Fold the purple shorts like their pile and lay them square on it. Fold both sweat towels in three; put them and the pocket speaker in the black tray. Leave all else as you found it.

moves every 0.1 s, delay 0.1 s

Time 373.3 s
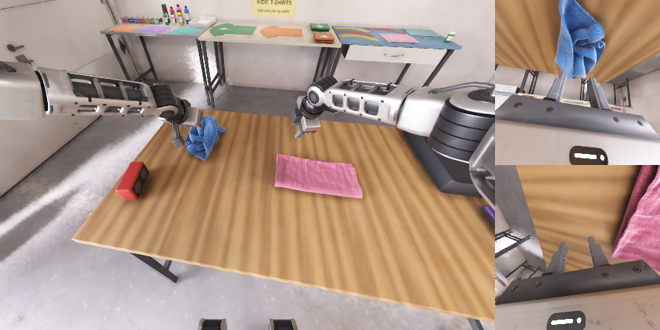C548 R543606393494590543512543411040e578538307 L450598389504577564401494513040e408524302 E500548

hold
hold
L502503497499499500500
L504506494497499500500
L506509491496498499500
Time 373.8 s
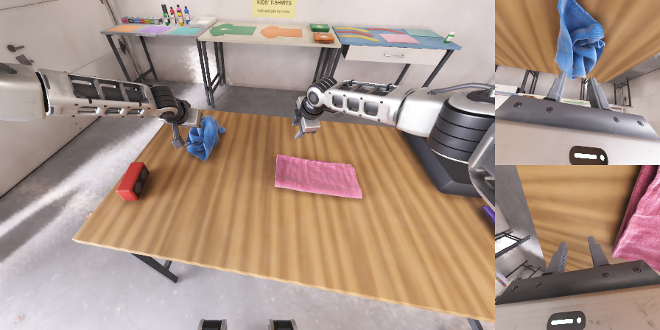C548 R543607393494590543512543411040e578538307 L450598389504577564401494513040e408524303 E500548

L507510491496498499500
L507512490496498499500
L507513490495497499500
L507514490494497499500
L507514491494497499500
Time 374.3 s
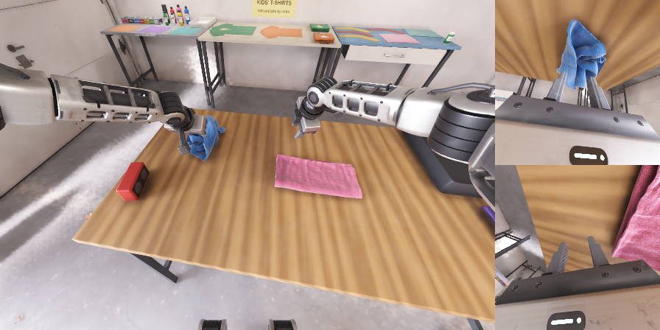C548 R543607393494590543512543411040e578538307 L453604384503582558400497509040e410526304 E500548

L506515491494497499500
L506515492494497499500
L505515494494497499500
L504516496494497499500
L502516498495498500500
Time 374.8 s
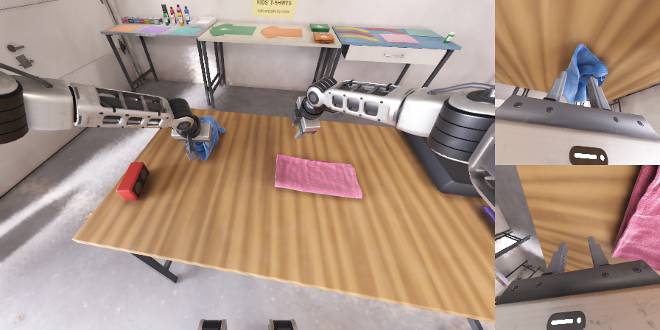C548 R543607393494590543512543411040e578538307 L457612380502587549400500504040e414530305 E500548

L501514499497499500500
L500514501498499500500
L500513502
L501513503
L501511505
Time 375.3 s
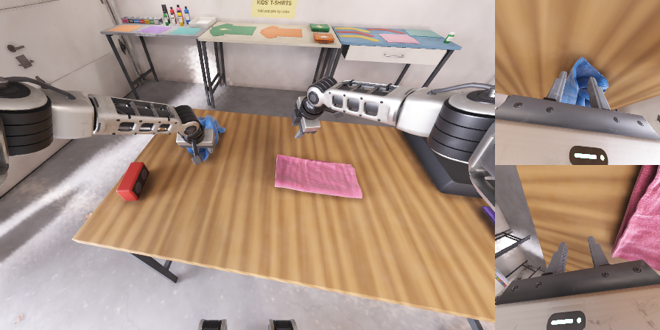C548 R543607393494590543512543411040e578538307 L457620379501590543400500501040e418535307 E500548

L501511505
L501509505
L500508504
L500506504
L500504503
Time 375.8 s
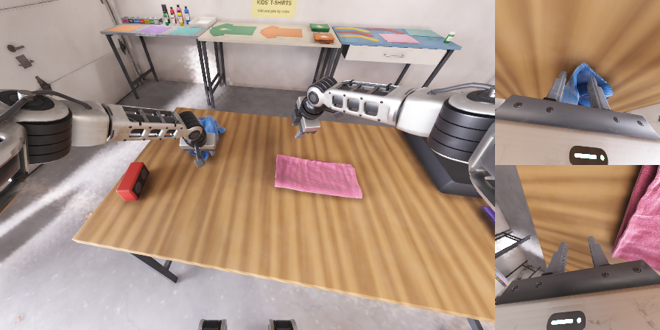C548 R543607393494590543512543411040e578538307 L458625382501590543400500502040e421540307 E500548

hold
hold
hold
L500498499500497498500
L500495497500494497500
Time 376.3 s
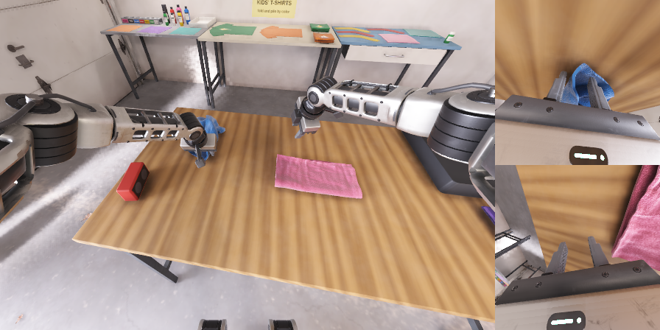C548 R543607393494590543512543411040e578538307 L458626383501590543400500501040e422541307 E500548

L500494496500493496500
L500494496499492496497
L499494496499491495500
L499493496499490495500e496492500
L499493496499490495500
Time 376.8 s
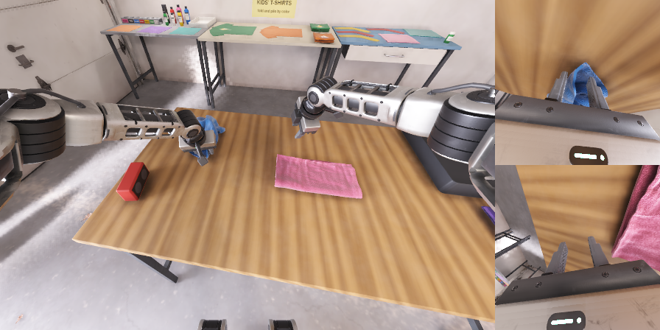C548 R543607393494590543512543411040e578538307 L458623381502590543401508486037e419539307 E500548

L501492495499490495500
L500493495499489494500
L500493496499488494500
L500495496499488494497
L500495496499488493500
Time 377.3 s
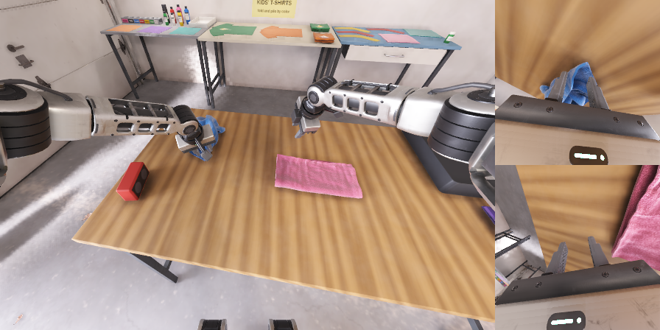C548 R543606393494590543512543411040e578538307 L458619378502591542408518466037e416535306 E500548

L499497497499487493500
L500498498498486493500
L501499497498486494500
L500499497499485494500
L500499497499485493500
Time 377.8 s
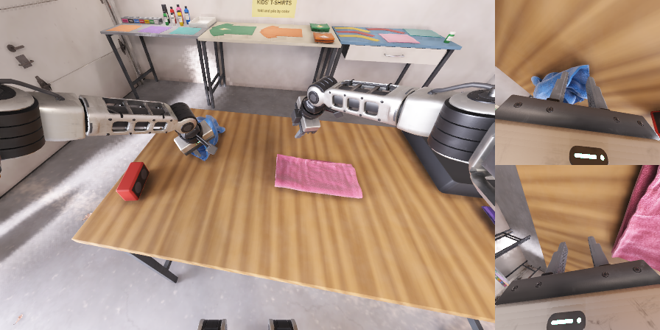C548 R543606393494590543512543411040e578538307 L458617377503591540422527444034e414535305 E500548

L500499498498485493500e500497500
L500499498498484493500
L501498499499484493497
L500500498499484492500
L500500498498484492500
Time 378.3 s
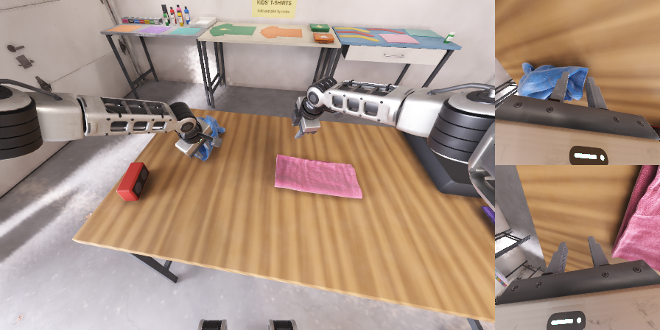C548 R543607393494590543512543411040e578538307 L458617376504592539445535424031e413535305 E500548

L500499498498483493500
L501499499498483493500
L501500499499483493500
L500500499499483492500
L500499499499483492500
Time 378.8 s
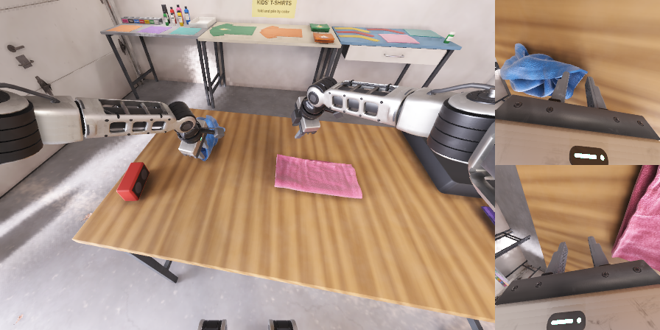C548 R543607393494590543512543411040e578538307 L458617375504592538477538410031e412537304 E500548

L500500499498483492500
L500500500498483492500
L500501500499483492500
L500501500500484492500e498500499
L501501500500484491500
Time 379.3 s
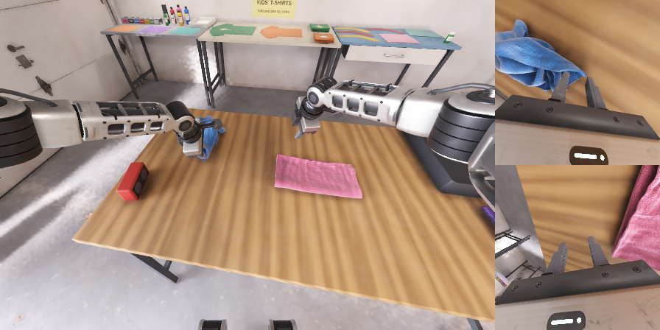C548 R543607393494590543512543411040e578539307 L458617375507592538511537408031e411538304 E500548

L501501501499484491500
L501503500499484492500
L500503501499484492500
L500503500499485492500
L500503501500485492500
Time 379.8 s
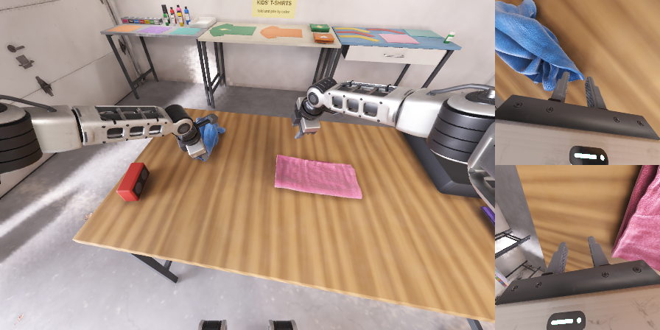C548 R543607393494590543512543411040e577539307 L458619375510592539543531415031e410540303 E500548

L501503500500486493500
L501503500499486493500
L500503501499486493500e499502499
L500503501500486493500
L500503501500487493500
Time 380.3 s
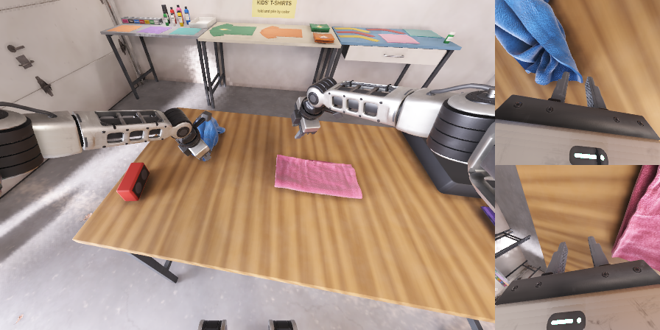C548 R543607393494590543512543411040e578538307 L458620375511591541568523430031e409542302 E500548

L501504500499488493500
L500504501499489493500
L500504501499490494500
L500504501499490494500
L502505501499491494500
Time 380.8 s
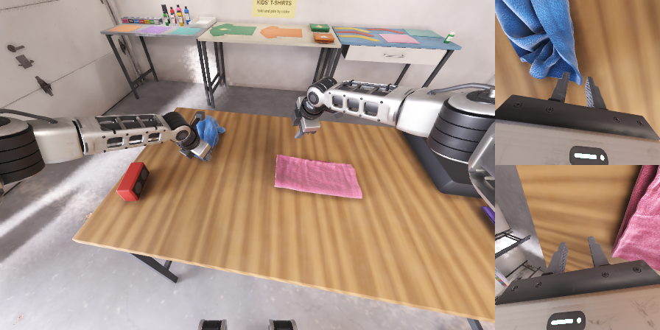C548 R543607393494590543512543411040e578538307 L458622375514590542583513446031e408545301 E500548

L501505502499491494500
L501505502499492495500
L500505501499492495500
L501505501500493495500
L500504501500494496500e501501501
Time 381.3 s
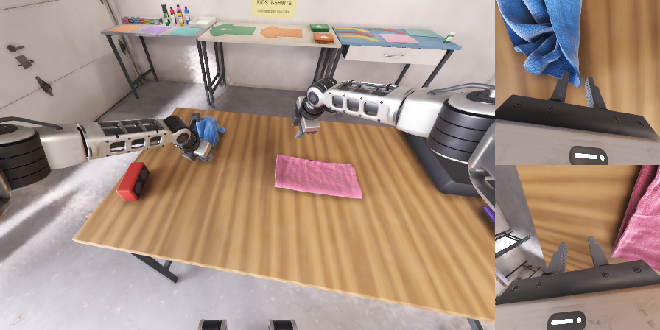C548 R543607393494590543512543411040e578539307 L459625376516589543592503460031e409548301 E500548

L500503501500496498500
hold
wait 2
L500501500
L500503500
L500504500
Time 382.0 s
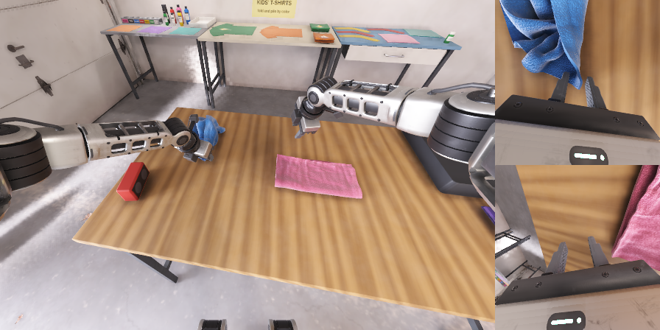C548 R543607393494590543512543411040e578538307 L459625377516588544593500464031e409548301 E500548

L500505500
L500505500
L500505500
L500505499
L500500500
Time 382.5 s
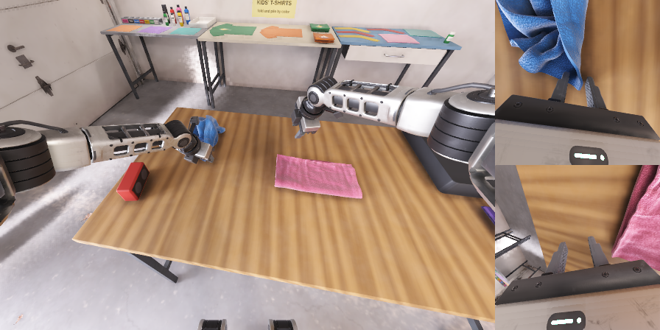C548 R543607393494590543512543411040e578538307 L459627377516588544593500464031e410549301 E500548

hold
hold
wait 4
L500501500
L500502500499500500492
L499502500
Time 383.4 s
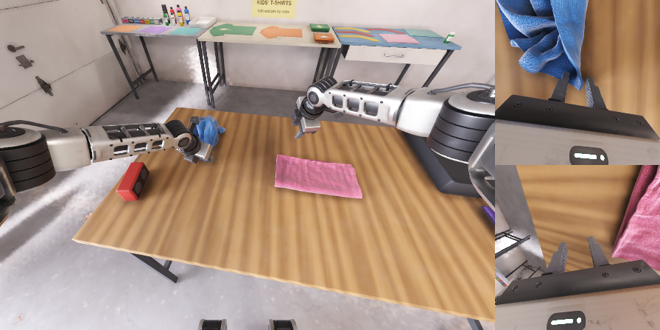C548 R543607393494590543512543411040e578538307 L459627377516588544593501464031e410549301 E500548

L498502501500500500491
L497502501
L496502502500500500494
L496502502
L496502502500500500496
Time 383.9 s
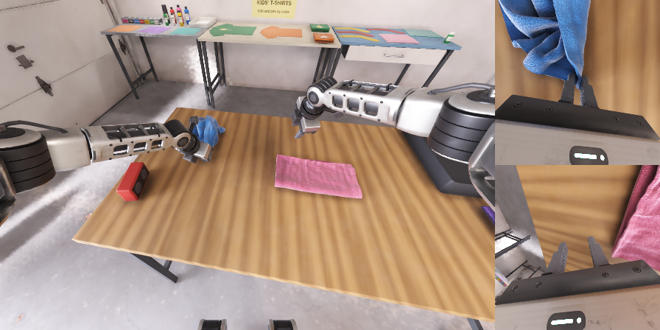C548 R543607393494590543512543411040e578538307 L458627377516588544593501464012e410549301 E500548

L495503502
L496503501499500500495
hold
hold
L498503500500499500500
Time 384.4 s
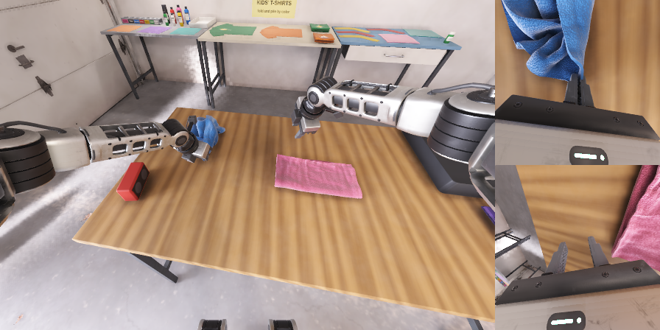C548 R543607393494590543512543411040e578538307 L457627378517588543593500464003e410549301 E500548

hold
hold
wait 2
R499498498500500501500 L499498500500501501500
R498495495500501502500 L499493500500502502500
R498492494501501503500 L499488500501502502500
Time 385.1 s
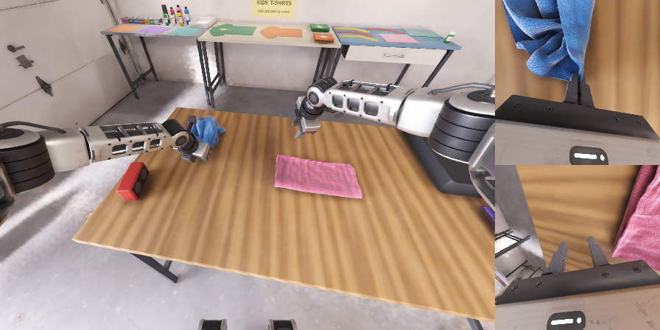C548 R543606392493590543512543411040e578538307 L457627378517588544593500464003e409549300 E500548

R498492493501501504500 L500485499501503502500
R498492492500501504500 L501484499501503502500
R498492492500501504500 L501484499501503502500
R498491492501501504500 L500483499501503502500
R498491491501502504500 L500482498501504502500
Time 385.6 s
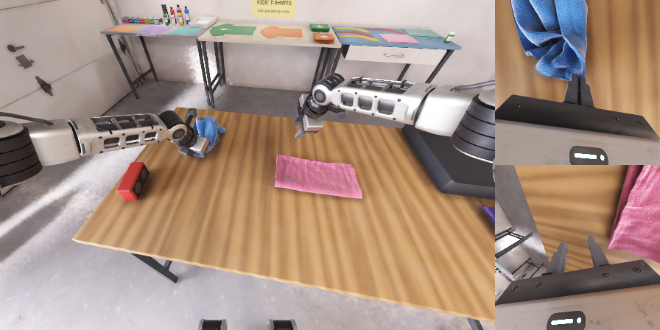C548 R542602389488589544507545411040e584536304 L457620377515588544591505459003e407545300 E500548

R497491490500502504500 L501480498501504503500
R496490490500501505500 L501480497501504503500
R496489490501501505500 L501479498502504503500
R496489489501502505503 L501478497502504503500e495486499
R496489489501502506500 L501477497502505503500e495485499
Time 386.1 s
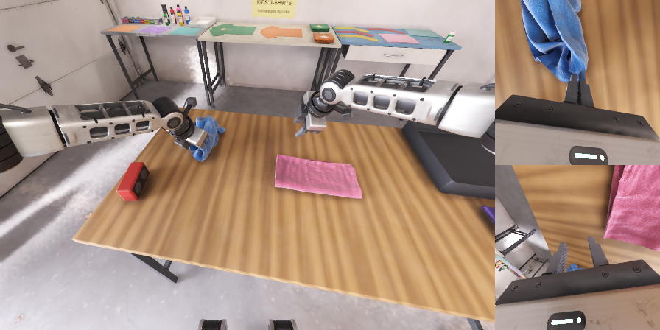C548 R540597383483587546501547412040e591534301 L457609376514588546588510453003e404540299 E500548

R496489488500502506500 L500476496501505504500e495485499
R496489488500502506500 L501476496501505504500e495487498
R495488488501501506500 L502474496502505503500e495485498
R495487488501501506500e511493492 L502473496502505503500e496486498
R495488486501502506500 L501473496502505504500
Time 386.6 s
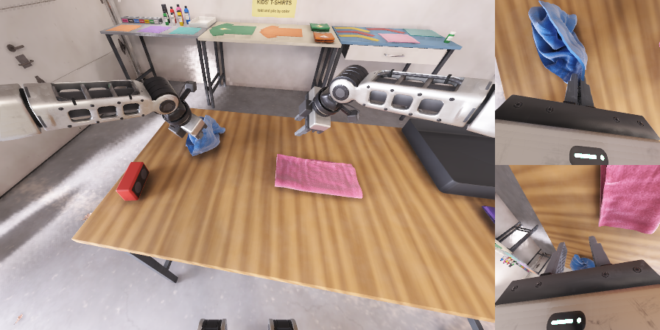C548 R538590377475584548493548412043e598532297 L458595374513587547583517446003e401531299 E500548

R494487487501502506500 L501472496502505505500
R494489486500502506500 L502473495502506505500
R493487487501502507500 L502470495503506506500
R493487486501502507500 L501470494503506506500
R492487486501502507500 L502469494503507506500
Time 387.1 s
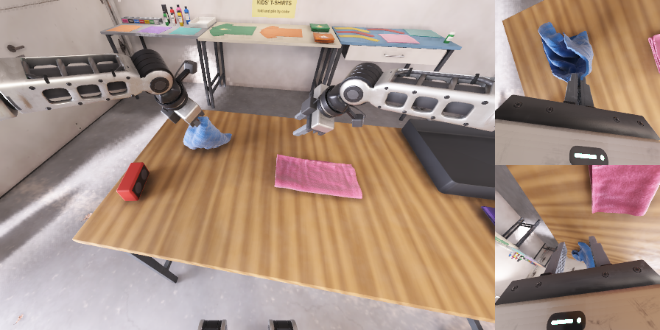C548 R535584370467580550484548414043e604530292 L459581372510586550575526439003e399525297 E500548

R491487487500502507500 L502470494503507506500e499482497
R491487487499502508500 L502469494503507507500
R491487486498501509500 L502469493503506507500
R491487485498500510500 L503469492503506507500
R490487485498500510500 L503469492503507506500
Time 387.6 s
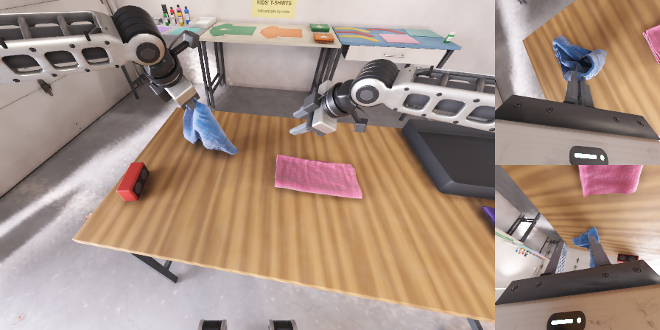C548 R530577363458575551475544414043e608530288 L459565368506584553564538433003e398517296 E500548

R490488485498500510500 L502468492503507506500
R490488485498500510500 L502468491503507506500
R491488485498500510500 L503469491503506507500e502482495
R491488485498500510500 L503469491503506507500e502482495
R490488486498500510500 L503469491503507506500e502484495
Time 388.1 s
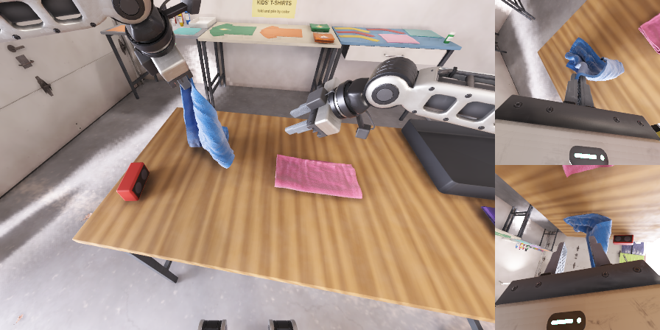C548 R525570355445568549467536413043e612531283 L461548364503582558550548428003e399508293 E500548

R490488486498500510500 L503469491503507506500
R491488486498500510500 L503470490503506506500
R491488486498500509500 L504470490503506506500
R491489486498500509500 L504471490503506506500
R491489486498500509500 L503471490502506506500
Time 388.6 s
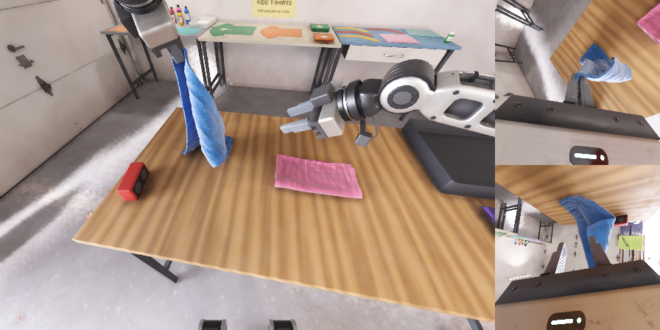C548 R520564347434559547461526412043e615531279 L463532358501579562536557426003e399501291 E500548

R492489487498500509500 L503472490502505505500
R491489487498500509500 L503472491503505505500
R491490487498500508500e503498495 L503474491503505505500e503486493
R492491488498500508500e503497495 L503474490503505505500e504485493
R493491488499500507500 L503475491502505505500e504487494
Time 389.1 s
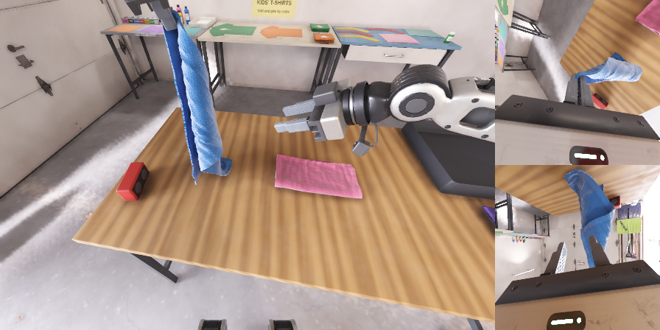C548 R516558340425549545457516411043e617532276 L464517353500576565523563426003e401494288 E500548

R493492489499500507500 L503476491502505505500
R493492489498500507500 L503478492502505504500
R494492489498500507500 L503478491502504504500
R494492490499500506500 L503479492502504504500
R494493491499500506500 L503480492502504504500
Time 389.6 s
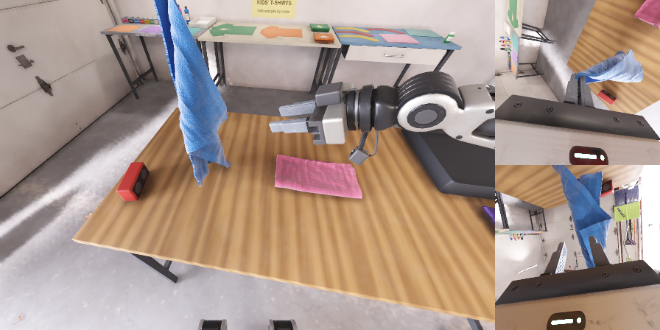C548 R512554334419540544455508411043e619532273 L466504348500573568511567427003e403488285 E500548

R494494491499500506500 L502482493502504504500
R495494492499500505500 L502482493502504503500
R495494492499500505500 L502484493502503503500
R496495493499500504500 L502486494502502503500
R497497496 L502492497501502502500
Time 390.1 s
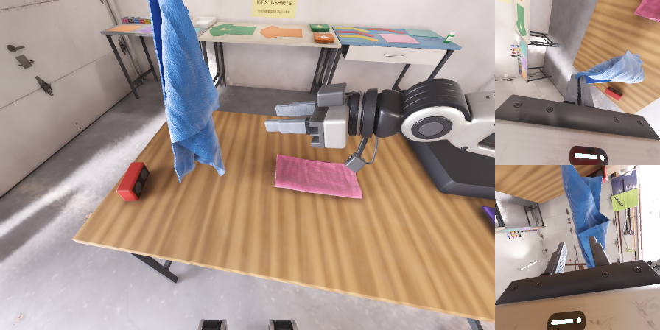C548 R509550329416533543455501411043e619533272 L467495344500571570502570429003e405484283 E500548

R499499499500500501500 L501497499
hold
hold
hold
hold
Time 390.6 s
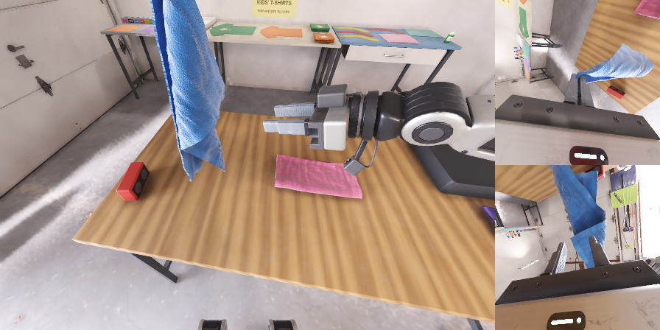C548 R509549328415531543455500411043e619533272 L468493344500571571500571429003e406483283 E500548

hold
hold
hold
hold
hold
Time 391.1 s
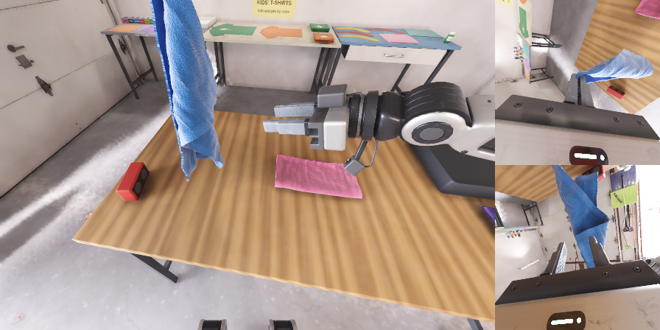C548 R509549328415531543455500411043e619533272 L468493344500571571500571429003e406484283 E500548

hold
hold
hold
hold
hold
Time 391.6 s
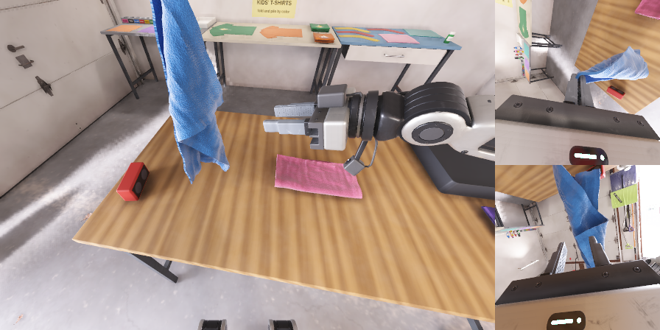C548 R509549328415531543455500411043e619533272 L468493344500571571500571429003e406484283 E500548

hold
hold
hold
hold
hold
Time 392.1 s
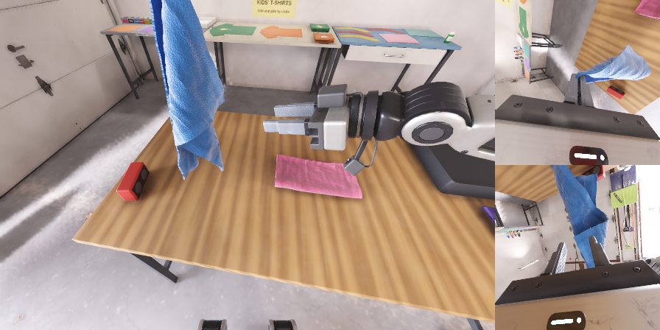C548 R509549328415531543455500411043e619533272 L468493344500571571500571429003e406484283 E500548

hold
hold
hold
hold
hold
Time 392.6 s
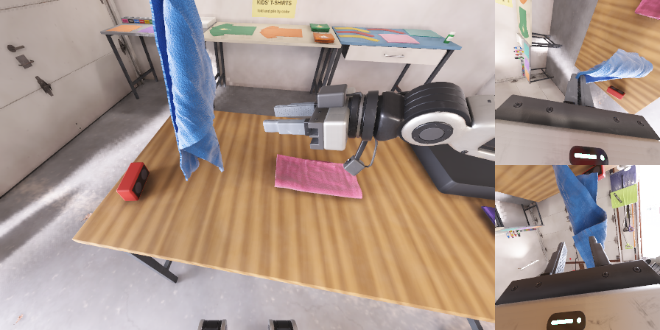C548 R509549328415531543455500411043e619533272 L468493344500571571500571429003e406484283 E500548

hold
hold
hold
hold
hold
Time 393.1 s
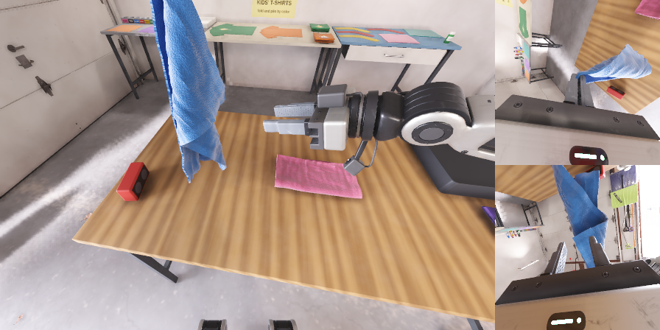C548 R509549328415531543455500411043e619533272 L468493344500571571500571429003e406484283 E500548

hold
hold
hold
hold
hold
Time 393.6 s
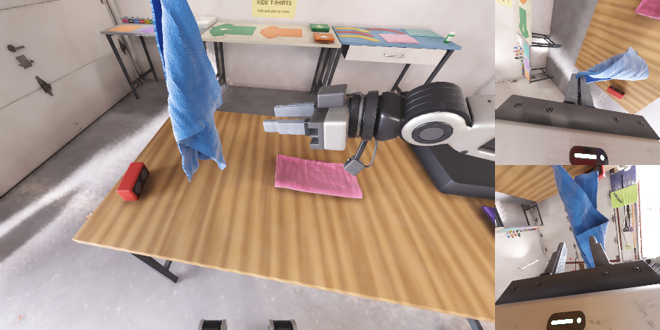C548 R509549328415531543455500411043e619533272 L468493344500571571500571429003e406484283 E500548

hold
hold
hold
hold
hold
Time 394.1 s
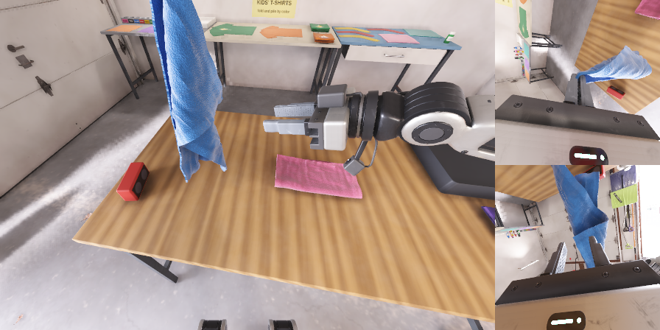C548 R509549328415531543455500411043e619533272 L468493344500571571500571429003e406484283 E500548

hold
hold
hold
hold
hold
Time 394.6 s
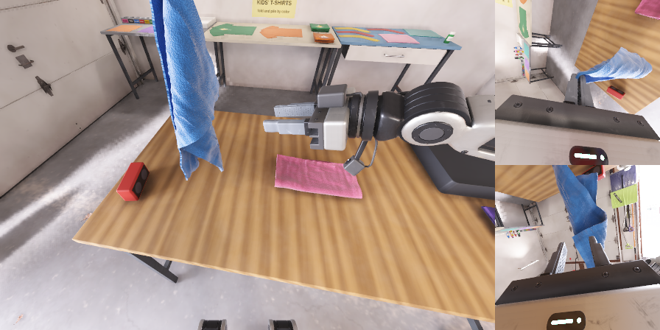C548 R509549328415531543455500411043e619533272 L468493344500571571500571429003e406484283 E500548

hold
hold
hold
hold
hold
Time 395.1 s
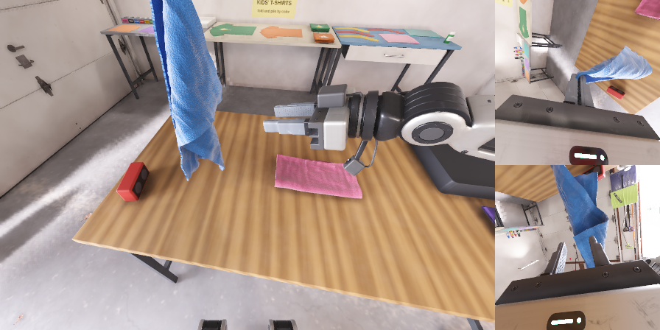C548 R509549328415531543455500411043e619533272 L468493344500571571500571429003e406484283 E500548

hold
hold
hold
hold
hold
